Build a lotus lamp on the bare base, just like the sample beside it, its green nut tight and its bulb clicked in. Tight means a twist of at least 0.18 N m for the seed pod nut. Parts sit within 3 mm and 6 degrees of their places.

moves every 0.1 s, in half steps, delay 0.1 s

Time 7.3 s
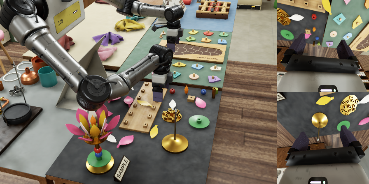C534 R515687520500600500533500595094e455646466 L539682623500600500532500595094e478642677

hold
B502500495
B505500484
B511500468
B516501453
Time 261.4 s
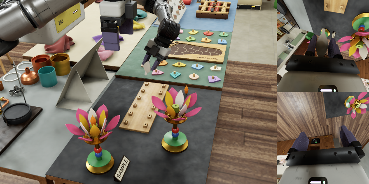C534 R483586436500600500532500595094e410570416 L506664538454588491572531438036e518620620

L550500400475570485500e498484382
L550518402475570485500e488488382
L547536406477568485500
L541556423482558487500
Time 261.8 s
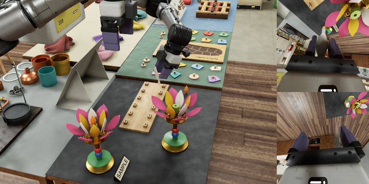C534 R483586436500600500532500595094e410570416 L517665516460592496531510405036e516618594

L530572443486544492500
L517572469492524496500
L506558490496508496500
L502534500
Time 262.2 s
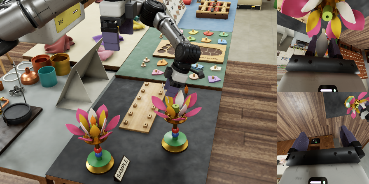C534 R483586436500600500532500595094e410570416 L522679505464593499504501400036e509622580

hold
L502502500
hold
L500504500
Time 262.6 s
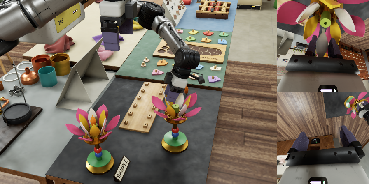C534 R483586436500600500532500595094e410570416 L523682506465594499504500400036e509622581

L500516500502502502500
L502528500
L502530500
L502526502
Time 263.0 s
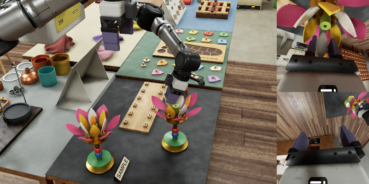C534 R483586436500600500532500595094e410570416 L523686506464593500503501400036e507624578

L500514500
hold
hold
hold
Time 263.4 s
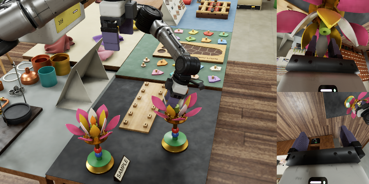C534 R483586436500600500532500595094e410570416 L523688506464593500503501400036e506625577

hold
L500502500
L500506500
L500510500
L500510500
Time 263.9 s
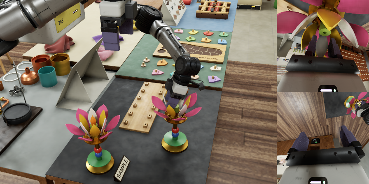C534 R483586436500600500532500595094e410570416 L523690506464593500503501400036e506626577

L500510500
L500512500
L500512500
L500512500
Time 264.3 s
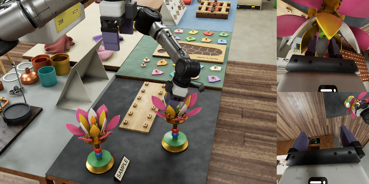C534 R483586436500600500532500595094e410570416 L523692506464593500503501400036e505627576

L500512500500502500500
L500510500
hold
hold
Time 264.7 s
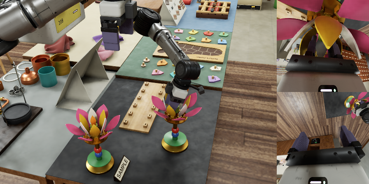C534 R483586436500600500532500595094e410570416 L523693506463593500502501400036e504627575

L500500500
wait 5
L500500500500500500510
L500500500500500500504
hold
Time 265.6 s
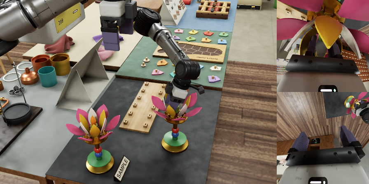C534 R483586436500600500532500595094e410570416 L523693506463593500502501400036e504627575

hold
hold
hold
hold
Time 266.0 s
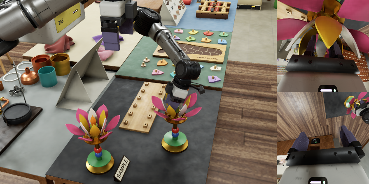C534 R483586436500600500532500595094e410570416 L523693506464593500503501400039e504627575

hold
L508476500
L518450501
L534424503500500498500
L542416513500500496500
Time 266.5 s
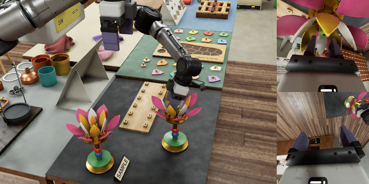C534 R483586436500600500532500595094e410570416 L526686506464593500502501400040e507623577

L549418536498500494500
L552434560498502492500
L551466586500502492500e541478586
L546498602500502490500e534490599
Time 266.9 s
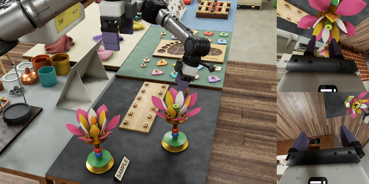C534 R483586436500600500532500595094e410570416 L536670515469595499502500400040e516616591

L540524611500502490500
L534542613498502490500
L528554611498504490500
L524560607500504490500
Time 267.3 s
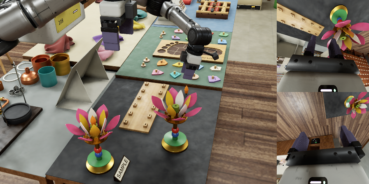C534 R483586436500600500532500595094e410570416 L545676539477597499500499400040e519619614

L522566605500502490500
L520570603500502490500e487518582
L518570601500502490500e485514576
L518572601498502488500
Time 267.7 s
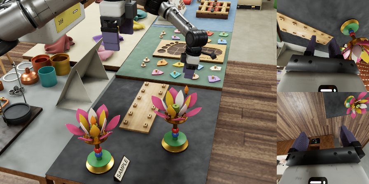C534 R483586436500600500532500595094e410570416 L549691562484599500498500400040e516623632

L515576599498502490500
L515578599500502490500
L517578595500502488500
L515580591500502488500
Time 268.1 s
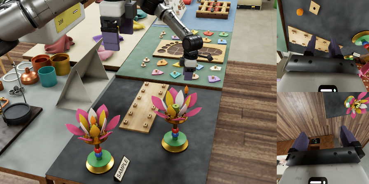C534 R483586436500600500532500595094e410570416 L552707584492600500496500400040e510629645

L513578585500502490500
L509574572500502492500
L508562552500502494500
L505548530
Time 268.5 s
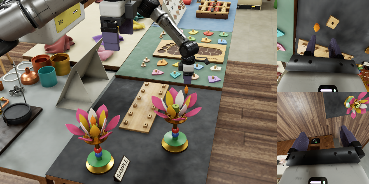C534 R483586436500600500532500595094e410570416 L555724601499600500495500400040e505634649

L502526512
Le502498498
hold
hold
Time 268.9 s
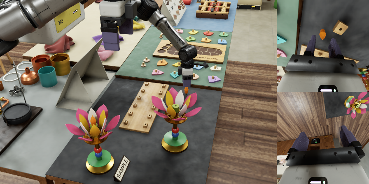C534 R483586436500600500532500595094e410570416 L555729604500600500494500400040e505635648

L502518500
L502536500
L500544496
L500544498500500498500
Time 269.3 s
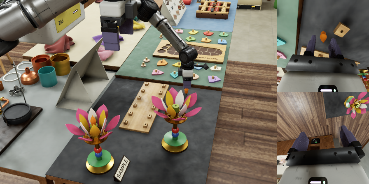C534 R483586436500600500532500595094e410570416 L555734604500600500494500400040e504639644

L500538500
L500530500
L500518500
hold
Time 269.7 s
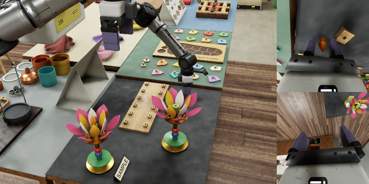C534 R483586436500600500532500595094e410570416 L555741604500600500494500400040e503643639

hold
hold
L500498500500500500473
hold
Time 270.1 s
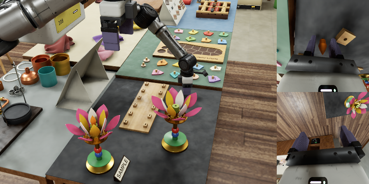C534 R483586436500600500532500595094e410570416 L555741604500600500494500400040e503643639

hold
hold
hold
hold
